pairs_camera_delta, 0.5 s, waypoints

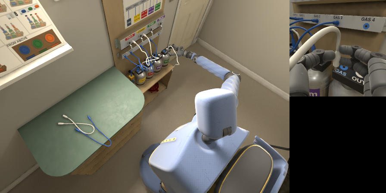R 247 -518 1571, -95 -28 11, 31 -85 43, 6, tips 0 -16 159, 15 11 160, -15 14 161. Base. Camera 1950, 5 -48 -88

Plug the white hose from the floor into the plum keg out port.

position x=-65 y=+15 z=-8 rotation rx=+1.1 ry=+0.5 rz=-4.5 grip=-6 thumb thumb_x=+0 thumb_y=+18 thumb_z=-12 index index_x=+0 index_y=-15 index_z=-9 middle middle_x=+0 middle_y=-16 middle_z=-9 | base forward=+0 left=+0 turn_left=+0.0
